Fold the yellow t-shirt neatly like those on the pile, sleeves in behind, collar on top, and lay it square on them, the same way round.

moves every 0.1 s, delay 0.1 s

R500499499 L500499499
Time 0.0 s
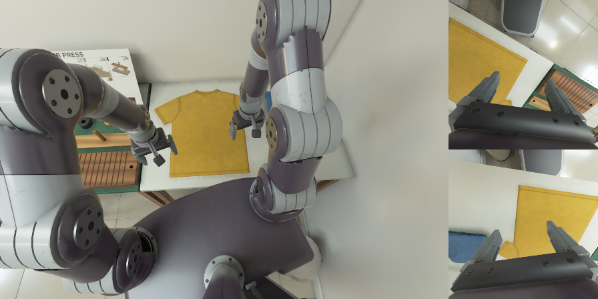C565 R519668350500600501407500464094e523545326 L444661321500600499407500464094e444542289

B503499495
B510496481
B520492464
B529489449
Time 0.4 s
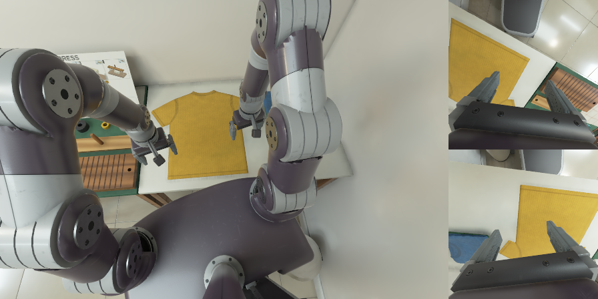C565 R519667351500600501407500464094e524545328 L444661322500600500407500464094e444542291

B534487440
B536485436
B534486439
B530488447
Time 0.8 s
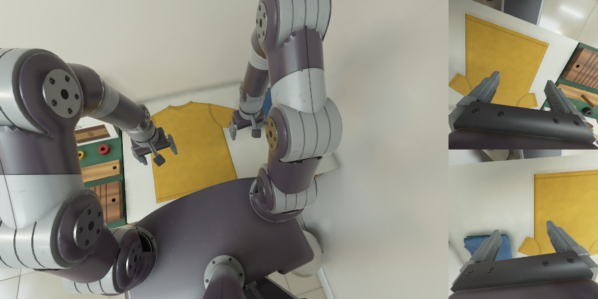C565 R519668349500600500407500464094e524546325 L444661321500600499407500464094e444542288

B522491461
B512495478
L499499496
hold
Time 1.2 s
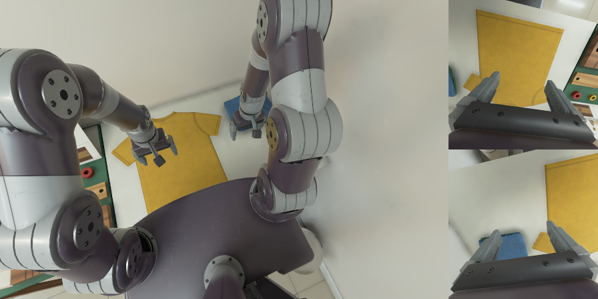C565 R519668348500600500407500464094e523545324 L444661320500600499407499464094e443542287

hold
hold
hold
hold
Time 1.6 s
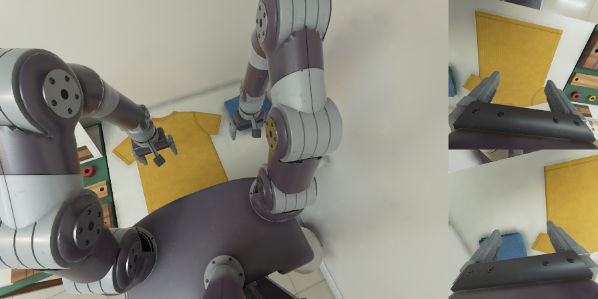C565 R519668350500600500407500464094e523545326 L444661321500600499407500464094e444542289

hold
hold
R500499498 L500500498
R500504499e500505501 L500504499e500505501
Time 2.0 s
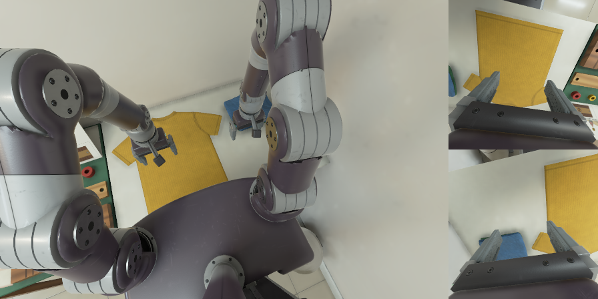C565 R519668350500600501407500464094e523545326 L444661321500600499407500464094e444542289

R500513500e500513500 L500512500e500513500
R500520499e500521501 L500520500e500521500
R500524499e499524502 L500525499e500524502
R500525499e499525503 L499525498e500524503
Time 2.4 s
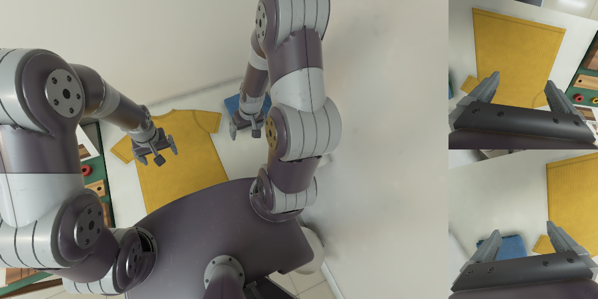C565 R519669350500600500407500464094e523546327 L444662321500600499407500464094e444543290

R500523499e499524502 L499523498e500523502
R500518498e500519498 L500518499e500520498
R499509499e501512494 L500509499e500513495
hold
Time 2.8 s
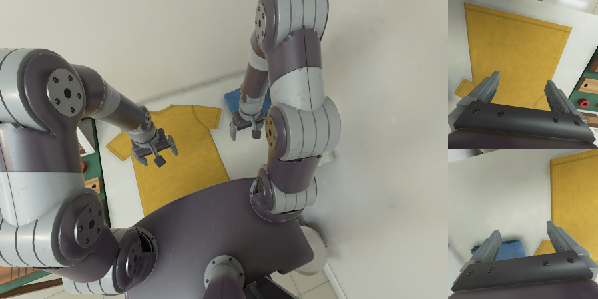C565 R519668350500600500407500464094e523546326 L444662321500600499407500464094e444542289

hold
R500499499 L500500499
hold
hold
